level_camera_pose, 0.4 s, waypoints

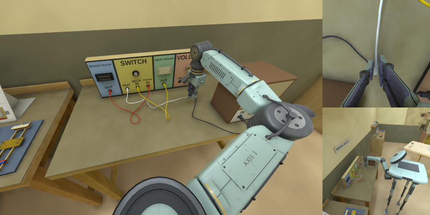R 178 421 523, 4 100 3, -43 -1 90, 10. Base. Head -2 45. Camera 479, 0 70 71, 100 0 0
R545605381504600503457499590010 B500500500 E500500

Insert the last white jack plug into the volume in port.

R543597385512594532430485570000
